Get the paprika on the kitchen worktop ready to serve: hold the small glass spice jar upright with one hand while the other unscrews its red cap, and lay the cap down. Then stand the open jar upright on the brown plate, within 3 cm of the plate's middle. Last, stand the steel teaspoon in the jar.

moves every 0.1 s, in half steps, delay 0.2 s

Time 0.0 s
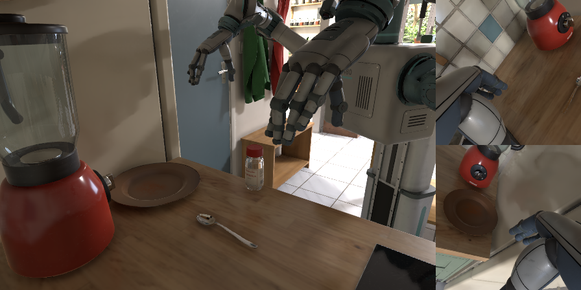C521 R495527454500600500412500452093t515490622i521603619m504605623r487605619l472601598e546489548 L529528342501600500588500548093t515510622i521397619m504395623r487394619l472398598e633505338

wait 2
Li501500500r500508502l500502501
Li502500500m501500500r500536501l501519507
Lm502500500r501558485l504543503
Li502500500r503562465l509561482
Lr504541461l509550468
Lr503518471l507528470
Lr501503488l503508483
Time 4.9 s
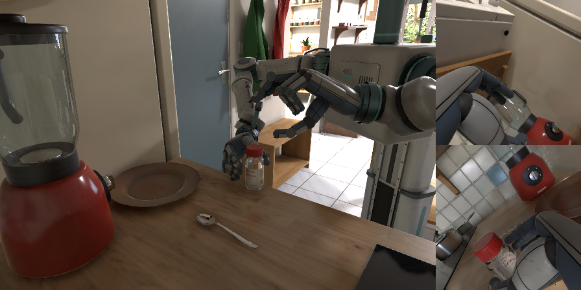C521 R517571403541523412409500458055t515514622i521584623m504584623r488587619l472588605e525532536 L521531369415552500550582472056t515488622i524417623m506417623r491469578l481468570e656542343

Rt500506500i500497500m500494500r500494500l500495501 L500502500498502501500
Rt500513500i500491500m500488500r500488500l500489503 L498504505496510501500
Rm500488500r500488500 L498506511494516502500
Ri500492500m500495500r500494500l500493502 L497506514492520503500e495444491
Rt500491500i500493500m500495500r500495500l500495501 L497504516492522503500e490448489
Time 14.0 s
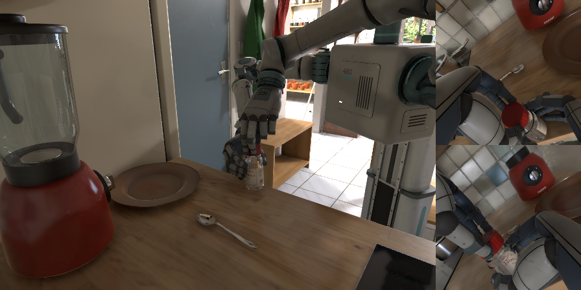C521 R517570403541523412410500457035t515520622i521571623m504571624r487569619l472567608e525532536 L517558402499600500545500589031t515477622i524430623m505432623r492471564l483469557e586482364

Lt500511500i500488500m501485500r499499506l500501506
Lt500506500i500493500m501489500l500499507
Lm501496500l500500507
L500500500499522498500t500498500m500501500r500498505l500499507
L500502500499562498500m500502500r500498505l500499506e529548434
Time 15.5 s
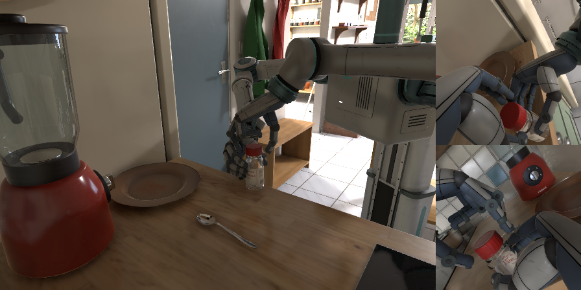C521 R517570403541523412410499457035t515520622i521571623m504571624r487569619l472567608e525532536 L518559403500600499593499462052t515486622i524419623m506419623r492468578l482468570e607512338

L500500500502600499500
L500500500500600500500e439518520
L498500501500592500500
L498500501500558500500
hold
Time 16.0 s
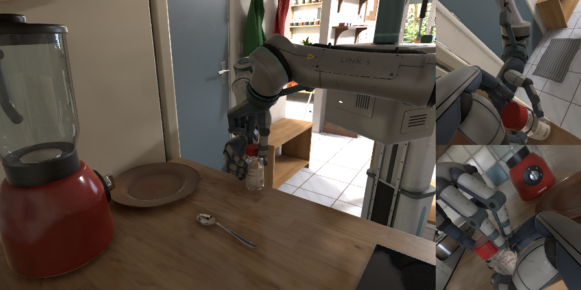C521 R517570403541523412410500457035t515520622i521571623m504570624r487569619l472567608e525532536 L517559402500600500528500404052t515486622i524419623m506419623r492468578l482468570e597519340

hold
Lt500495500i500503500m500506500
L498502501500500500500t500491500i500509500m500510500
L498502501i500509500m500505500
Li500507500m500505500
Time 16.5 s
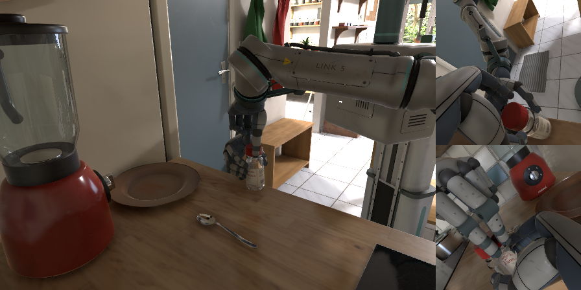C521 R517570403541523412410499457035t516520622i521571623m504570624r487569619l472567608e525532536 L517559403500600500502500400051t515485622i524419623m506420623r492468578l482468570e591520342

Lt500500499m500502499r500501499l501500500
Rt501539484i500482496m501479491 Lt500494498i499505499m500505499r500501496l501500497
Lt501486495i499508498m500508497l502501496
Lt501491498i499505499m500504499r500501496
Lr500501496l502500496
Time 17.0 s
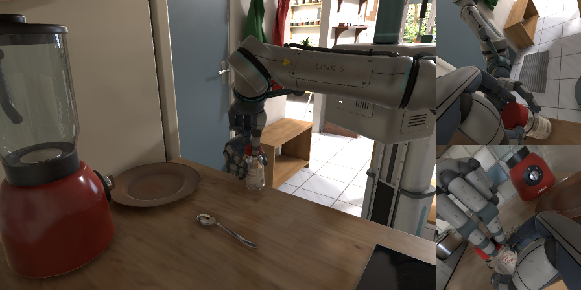C521 R517570403541523412410500457035t516520622i521571623m504570624r487569619l472567608e525532536 L517559403500600500502500400034t515478621i524429623m506429622r492469576l482468569e591520342

Li499505499m500503499r500501496l501501496
L500498500500494500500t501488498i499509499m500507499r500501496
L500498500499458498500r500501496l501501496
L500500500499420498500t501487497m500507499r500501496l501500496e559494475
L502500499500402500500t502485496i499509498m500508498r500501496
L502500499501400502500t502483495i499510498m499509497r500501496l501500498
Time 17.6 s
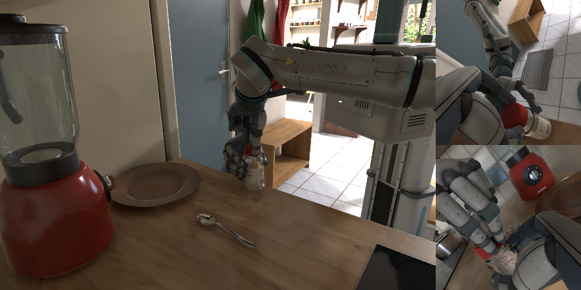C521 R517570403542523412410500457035t516520622i521571623m504570623r488569619l472567608e525532536 L517559403500600500515500401032t515478621i524430623m506430622r492470571l483470562e594519341

L500500500501400502500t502481494i499511498m499510497r500501496l500499498
L499498503501404502500t503480494r500500496e527454503
L499500503500408500500l500499499e509440512
L500500500500412500500
L500500500500410500500
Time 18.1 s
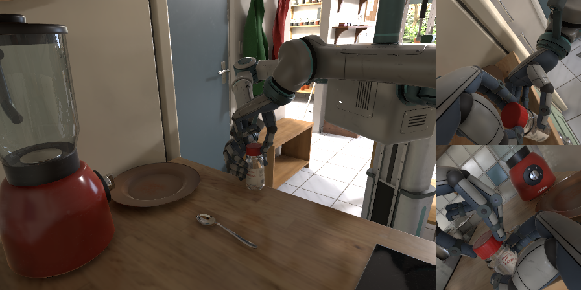C521 R517570403542523412410500457035t516520622i521570623m504570623r488569619l472567608e525532536 L517559403500600500588500453031t514477621i524431623m506431622r492472565l483469557e608511338

L498500501500408500500
L498500501500404500500e443426559
L498500501497402499500
L498500501497400499500e436418595
L500500500497398499500
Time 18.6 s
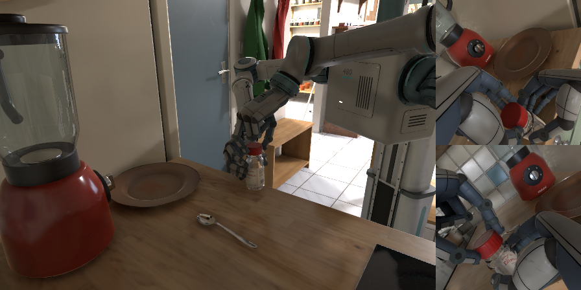C521 R517570403542523412410500457035t515520622i521570623m504570623r488569619l472567608e525532536 L517558403500600501593500536031t514477621i524431623m506431622r492471565l483469557e600494347

L500494500497422499500
L498486501499462498500e482474545
L500486500
L501494497t503483495i498509498m500508497r499500498
Lt503487497i498508499m500507498
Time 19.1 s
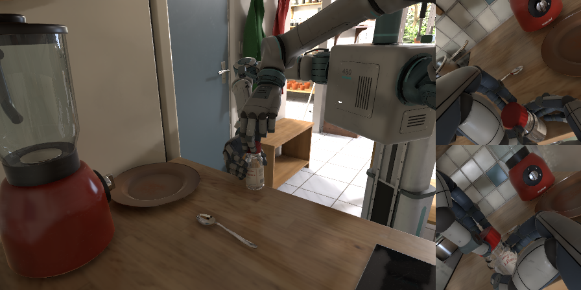C521 R517570404542523412410500457035t515520622i521570623m504570623r488569619l472567608e525532536 L517557403499600500545500589031t515477621i524431623m506431622r492471565l483469557e589477368

hold
hold
Lt501486497
L499498498
L499490498
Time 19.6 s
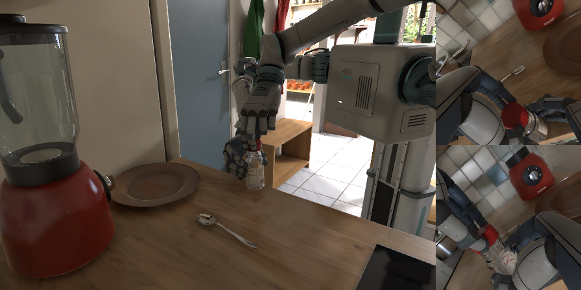C521 R517570403541523412410500457035t515520622i521570623m504570623r488569619l472567608e525532536 L517556403500600500545500589032t516478622i523430623m506431622r492471564l483469557e589477369

L502480495500502500500
L510478480500506500500
L517480460500510500500e538510459
L525492440500512500500e550526437
R499498498 L528506430500516500500t500485496e556538431
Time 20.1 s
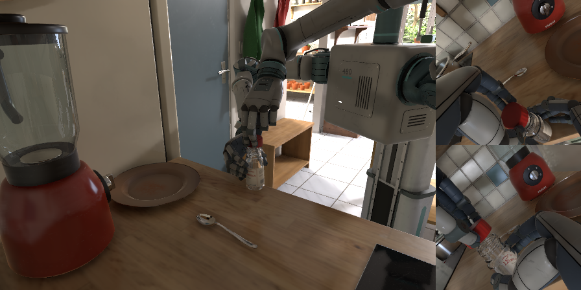C521 R517570403542523412410500457035t515520622i521570623m504570623r488569619l472567608e525532536 L518553401500600500547500588032t516478622i523430623m506432622r492471564l483469557e592476367

R497486499 L523526441500516500500t500483495i499510498m500508497e546542439
R496472499 L517544458500514500500t500481495m500509497e530544453
R486466503500506500500 L512562474497512499500t501480494i499511498e511542464
R477466502500512500500i499484496m501479490 L508572487498510501500
R465476502500520500500 L504574492500510500500t501483495i499509498m500508497l501500500
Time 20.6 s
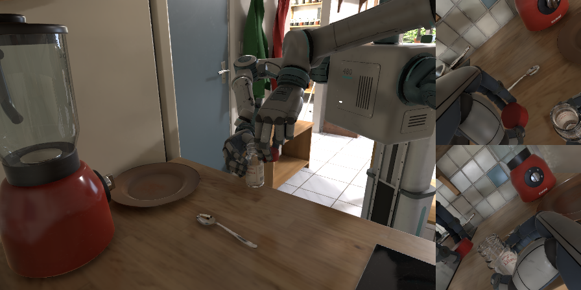C521 R517567403541523412410500457035t515520622i521570623m504570623r487569619l472567608e525530536 L524557385500600501558500581031t515478622i524431623m506432622r492471564l483469557e604486350

R454488502500528500500 L504572492500508500500t501485496i499508498m501507498
R446496503502534499500 L502560493500506500500t501483495i499509498m500508497e489530487
R446500503503536501500 L501546496t501485496i499508498m500507497
R446500503503536501500 L501530497501502502500t501486497i499507499m500507498
R444500503502536499500 L502518499t501489497i499505499m500505498
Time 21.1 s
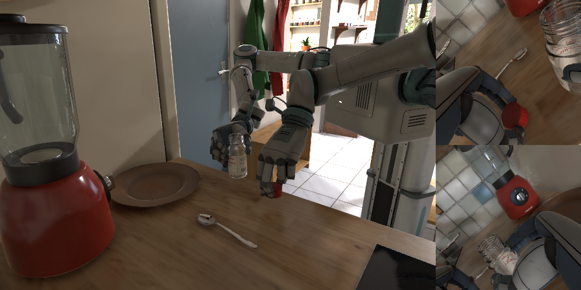C521 R505562403522523405402500478035t515520622i521570623m505570623r488569619l472567608e524520533 L526576383500600500565500576031t515478622i524431623m506431622r492472564l483469556e602495345

R443498501502538499500 L500508500t500496499i500502500m500502500r500500499
R445500501503536501500 Lt500501500i500499500m500499500r500500501l500500501
R444500499501536502500 L500500500t500503500i500497500m500497500r499500500l500500501
R444500499501536502500 Lt500505500i500495500m500495500r499500500l501500500
R447500500502536499500 Lt500510500i500489500m500488500r500500504l500501505
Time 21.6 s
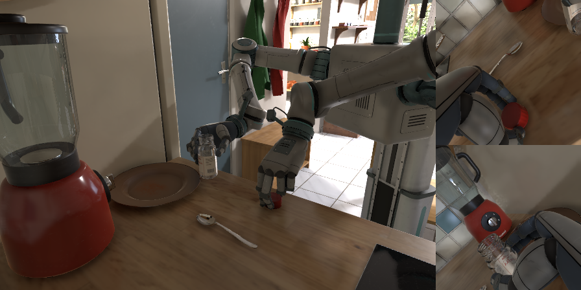C521 R488562404488526404401499512035t515520622i521570623m505570623r487569619l472567608e521515523 L526580382500600500566500575033t515479622i524430623m506430623r492472564l483469556e601497345

R447500500502536499500 Lt500506500m500490500r500498509l501501507
R444500499503536501500 Lt500503500i499494500m500494500l500500507
R444502497503536501500 L500498500r500499505l500499505
R448508497500530500500e497514450 L500488500r500499504l499497506
R453516498500524500500e497522461 L500474500
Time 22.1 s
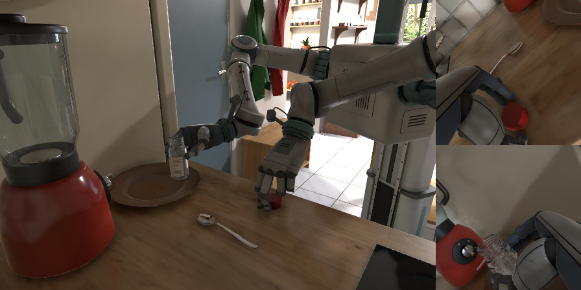C521 R472562405456527414411498545035t515520622i521570623m505570623r488569619l472567608e519513509 L526580382500600500566500575053t515487622i524419623m506419623r492470572l483470563e601497345

R462524501500514500500 L501464502r500499503
R475528502500506500500 L501462502r500499502
R486526503 L500464500
R496516499500502500500 L500470500l501500502
R500508500 L500482500
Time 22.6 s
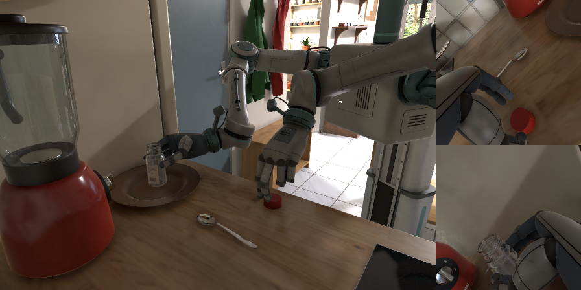C521 R460568405441527424420498561035t515520622i521570623m505570623r488569619l472567608e518518500 L526573382499600500566500575052t515486622i523419623m506419623r492469577l482467568e604495345

hold
R500506500
Ll500500501
hold
hold
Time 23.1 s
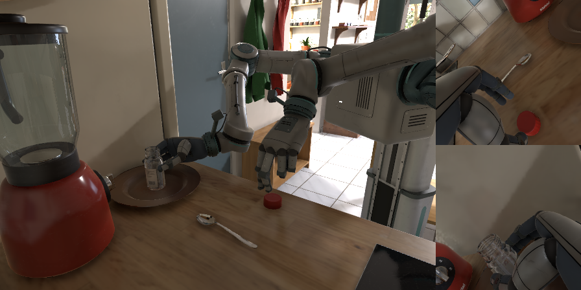C521 R459569405440527424421497561035t515520622i521570623m505570623r488569619l472567608e518519499 L526569382500600500566500575052t515486622i523419623m506419623r492468578l482467570e605493345

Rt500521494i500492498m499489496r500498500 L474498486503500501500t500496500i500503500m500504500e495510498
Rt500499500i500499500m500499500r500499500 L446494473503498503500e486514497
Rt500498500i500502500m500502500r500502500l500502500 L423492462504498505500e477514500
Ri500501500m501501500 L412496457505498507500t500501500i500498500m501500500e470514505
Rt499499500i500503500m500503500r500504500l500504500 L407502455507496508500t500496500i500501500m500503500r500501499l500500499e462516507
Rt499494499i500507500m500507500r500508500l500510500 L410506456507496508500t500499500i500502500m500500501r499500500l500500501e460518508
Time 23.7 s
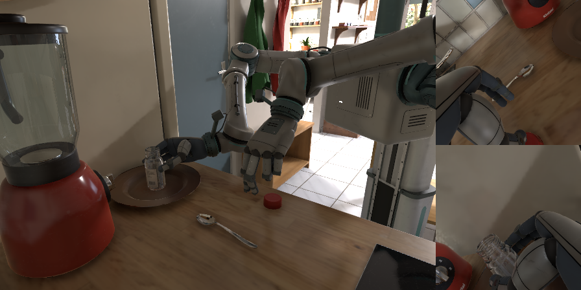C521 R459569405440527424421497561039t516517623i521571623m505571623r488569620l472567608e518519499 L516568377498600502565500576046t515483622i523421623m506423623r492468578l482467570e602496345

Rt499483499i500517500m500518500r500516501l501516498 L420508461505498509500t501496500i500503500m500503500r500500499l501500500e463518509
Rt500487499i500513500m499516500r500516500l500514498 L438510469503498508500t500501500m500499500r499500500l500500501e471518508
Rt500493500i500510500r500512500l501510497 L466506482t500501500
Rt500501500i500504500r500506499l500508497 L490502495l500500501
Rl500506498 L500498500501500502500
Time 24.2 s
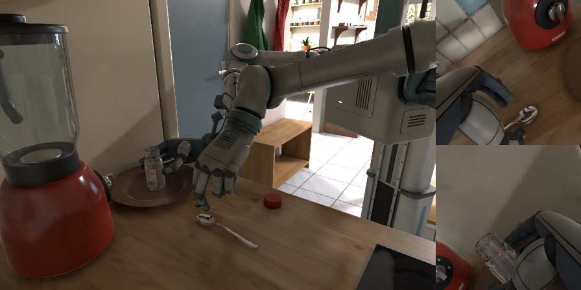C521 R459570405440527424421498561067t515504622i521585623m505586623r488584620l472582606e518519499 L493570366492599507563500578042t515481622i523423623m506424623r491469578l482468570e592500348

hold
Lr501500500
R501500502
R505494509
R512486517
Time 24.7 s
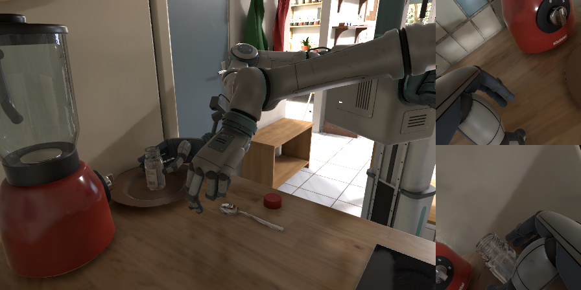C521 R459570405440527424421498561069t515505622i521589623m504590623r487590619l472591604e518519499 L492570366491599508563500578044t515482622i523423623m506423623r491469578l481468571e591501348

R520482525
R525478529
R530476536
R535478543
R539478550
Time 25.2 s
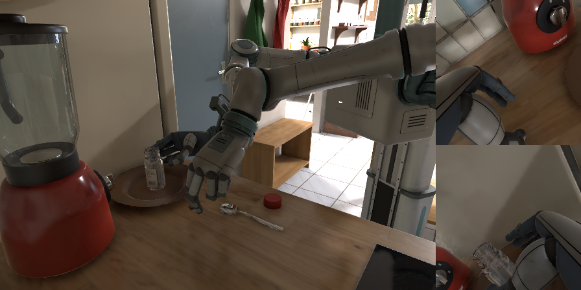C521 R463566410440527424421498561069t515505622i521589623m504590623r487590619l472591604e519515504 L492570366491599508563500578044t515482622i523423623m506423623r492469579l482468571e591501348

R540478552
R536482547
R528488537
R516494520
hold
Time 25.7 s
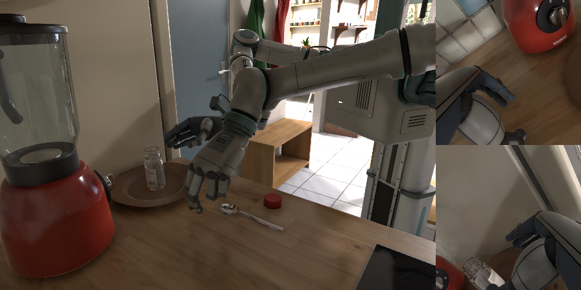C521 R473560423440527424421498561069t515505622i521589623m504590623r487590619l472591604e521507516 L492570366491599508563500578044t515482622i523423623m506423623r492469579l482468571e591501348

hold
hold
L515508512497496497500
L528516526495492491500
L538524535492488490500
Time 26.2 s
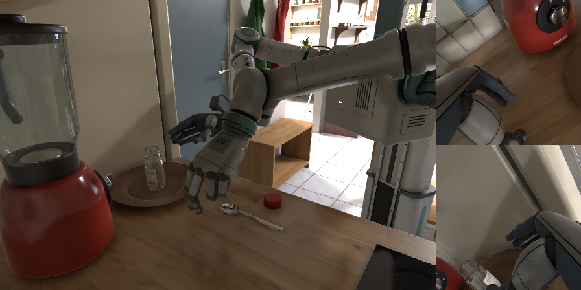C521 R475559425440527424421498561069t515505622i521589623m504590623r487590619l472591604e522506519 L492570366491599508563500578044t515482622i523423623m506423623r492469579l482468571e591501348

L541530536491488488500
L532534529494490489500e480494516
L521534518495494493500e482504509
L512530509
L503520503500498500500
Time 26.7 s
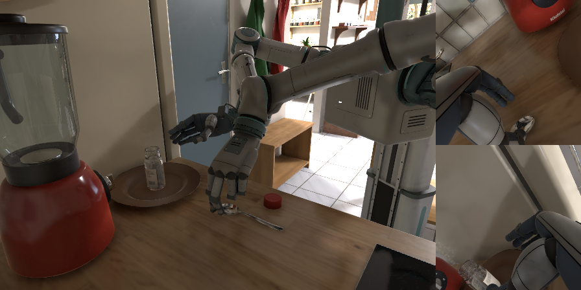C521 R475559425440527424421498561069t515505622i521589623m504590623r487590619l472591604e522506519 L501577374499600501555500583044t515482622i523423623m506423623r492469579l482468571e587497352

L501510502
hold
hold
L499504498
L499508498
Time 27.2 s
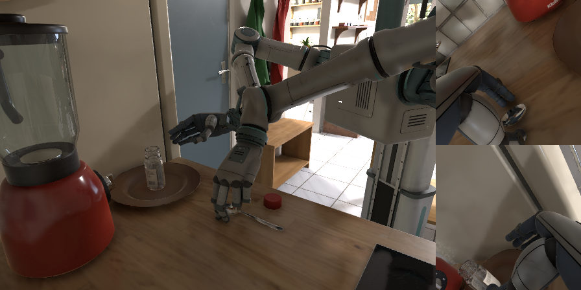C521 R475559425440527424421498561069t515505622i521589623m504590623r487590619l472591604e522506518 L503581375500600500554500584044t515482622i523423623m506423623r492469579l482468571e585498353

hold
L500508500
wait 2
L500506500
L500504500t500495501i500506500m500505501
Lt500490500m500510500
Li500507500m500505500
Lt500499500i500506500m500506500
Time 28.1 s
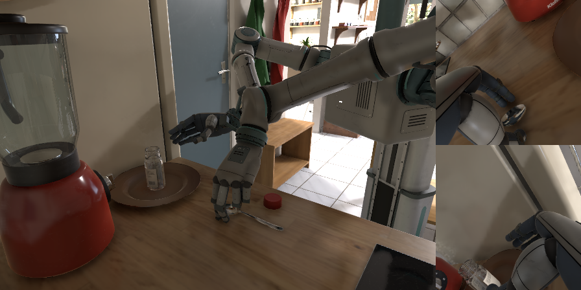C521 R475559425440527424421498561069t515505622i521589623m504590623r487590619l472591604e522506518 L503581375499600500554500584041t515482622i523426623m506425623r492469579l482468571e585498353

Lt501492498i500505499m500503499r500500498l501500499
Lr500501497l501500498
Lr500501496l501500497
Lr500501496
L498504494
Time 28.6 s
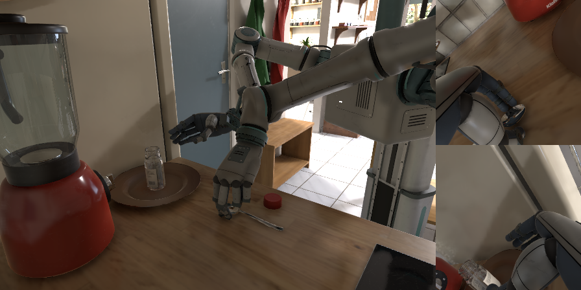C521 R475559425440527424421498561069t515505622i521589623m504590623r487590619l472591604e522506518 L503581375500600501554500584030t514478622i523434622m506433622r492469577l482468569e585498353

Ll501500499
Lt501492499i500502500m500502500
Lt501494499i500503500m500502500r500500498
Lt501493499i500504500m500503500l501501499
Lt500493498i499504499m500504499r500501497l501501498
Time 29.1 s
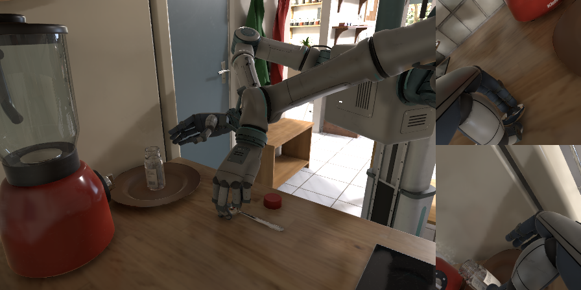C521 R475559425440527424421498561069t515505622i521589623m504590623r487590619l472591604e522506518 L503582375500600500554500584022t515472621i523434622m506434622r492470574l482468567e585498353

Lt500493498i499505499m500505499r500501496
Lt500493498r500501496l501500497
Lt500494499i500505500m500504499r500501496l501500497
Lt500499500i500503500m500502500r500501496l501500497
Lt500498500i500503500m500503500r499500497
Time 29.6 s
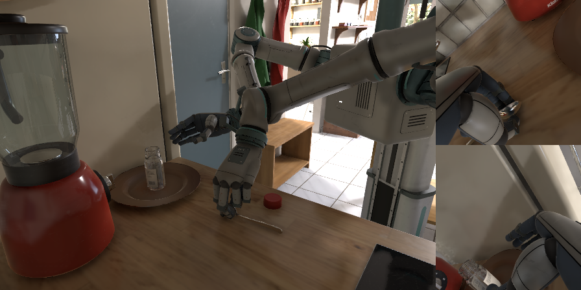C521 R475559425440527424421498561069t515505622i521589623m504590623r487590619l472591604e522506518 L503582375500600500554500584007t516462618i523440622m506439621r492471571l483469563e585498353

Lt500496499i500504499m500503500l501500500
Lt501493498i500505499m500504499r499499500
Lt501491498i500506499m500505499
Lt501490497m499506499
Lt501488496i499507498m499507498r500500499
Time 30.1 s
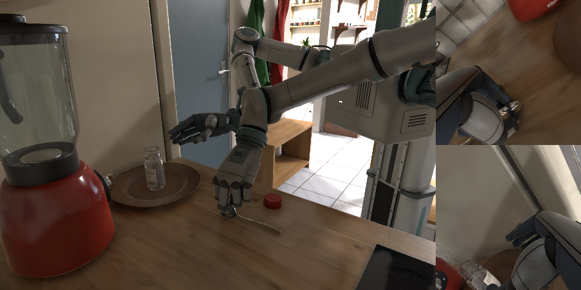C521 R475559425440527424421498561069t515505622i521589623m504590623r487590619l472591604e522506518 L503582375500600500554500584003t516461619i523443622m506442621r492471569l483469561e585498353

L500500500t502486494i498508497m499508497r500500498
L500488500t502484493i498508497m500508497
L500474500t502483493i498509497m500508497r500500497l501500500
L495460504505502502500t502482492m500508497l501500499
L488450509511504507500t502481491i499509497m499509496r500500497e521496488
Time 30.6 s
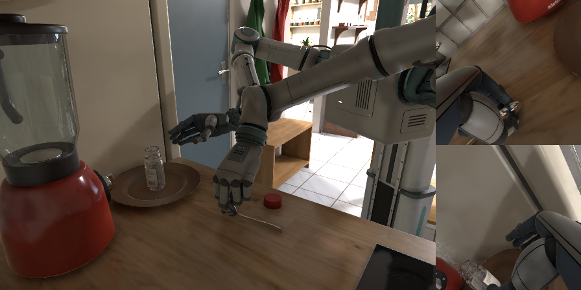C521 R475559425440527424421498561069t515505622i521589623m504590623r487590619l472591604e522506518 L503580375500600500554500584001t516460620i523445621m506444622r492470569l483469561e585498353

L481444511517504513500t503480490i498511496m499511495r500500497e527502482
L473440514524506519500t503478489r499500497l501500499
L468440518527506522500
L467440520527506522500t503476487i498511496m499512494r499500497
L467440520527508522500t504475486i499512496r500500497l500500499
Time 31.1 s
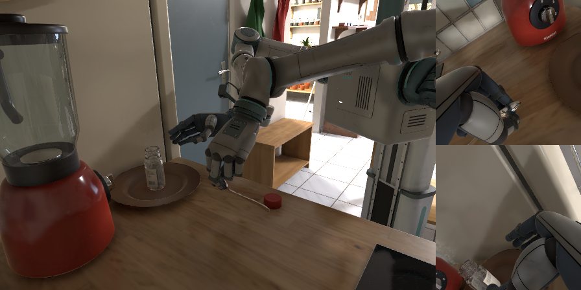C521 R475559425440527424421498561069t515505622i521589623m504590623r487590619l472591604e522506519 L497565378489598515558494581000t516460620i523445621m507445622r492471566l483470559e592497350

L467442520530508523500e519516482
L466442519530508523500e515518484
L466442519529508521500e510516488
L467442520530508523500e507518489
L465444521530506523500t504474485i497510496m497513493l501499500
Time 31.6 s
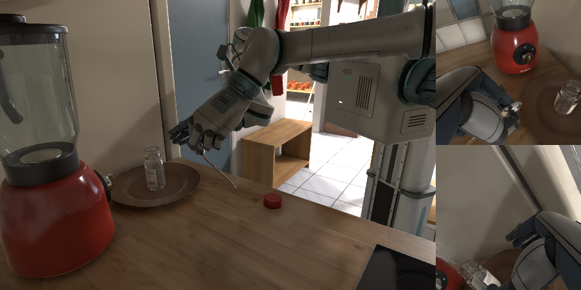C521 R475559425440527424421498561069t515505622i521589623m504590623r487590619l472591604e522506519 L487549385471586542565486574000t516460620i524446621m508445622r492471564l482470557e597499346

L465450521530506523500
L465458521530508523500
L464468519530508523500
L464478519530506523500t504472484m502510494l501500500
L465484521529506521500
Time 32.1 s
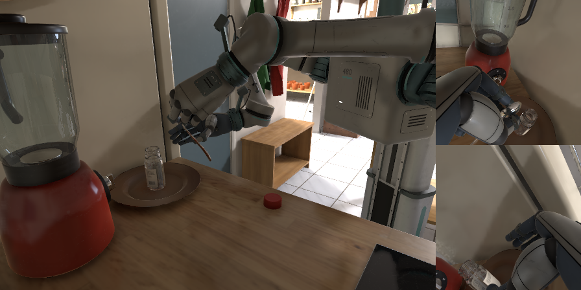C521 R475559425440527424421498561069t515505622i521589623m504590623r487590619l472591604e522506519 L477534392459563565574481565000t516461620i524446621m503446621r492471564l482469557e597503344

L465486521527508522500
L465486521528508524500
L465486521530506523500e477536502
L463488522530506523500e472546504
L463488522529506521500e469544509
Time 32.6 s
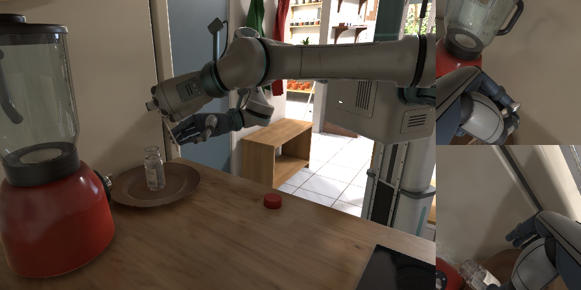C521 R475559425440527424421498561069t515505622i521589623m504590623r487590619l472591604e522506518 L467529398453534582582482554000t516460620i524446621m506445621r492471564l483469557e593510344

L469490520524506519500
L478490514518504515500
L488494507512502509500
hold
hold
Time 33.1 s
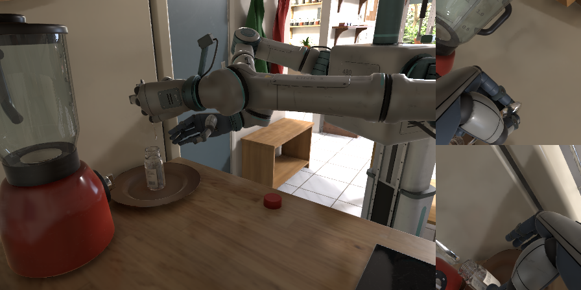C521 R475559425440527424421498561069t515505622i521589623m504590623r487590619l472591604e522506519 L459525403454508589587485546000t516460620i524446621m506445621r492471564l483469557e585522346

hold
L501506502493500505500
L501510504489502510500
L503516503489502510500
L503522501490500508500
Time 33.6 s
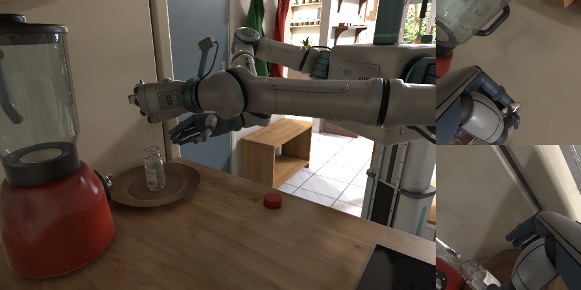C521 R475559425440527424421498561069t515505622i521589623m504590623r487590619l472591604e522506519 L459526404454508589588489546000t516460620i524446621m506445621r492471564l483469557e585524346

L501524502494500506500t504472483i497509497m499512494
L501530502
L500538500
L499542498
L500548500
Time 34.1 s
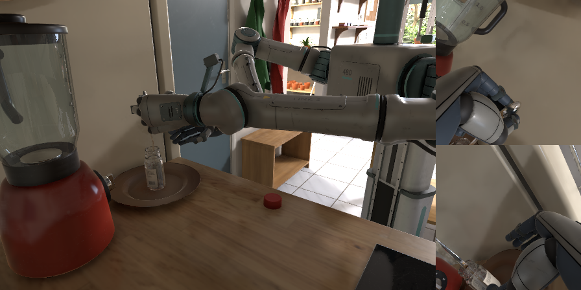C521 R475559425440527424421498561069t515505622i521589623m504590623r487590619l472591604e522506519 L460532404454511588589497546000t516460620i523445621m505445621r492471564l483469557e585528346

L500550500
L500550500
L500550500
L500540500
L500534500
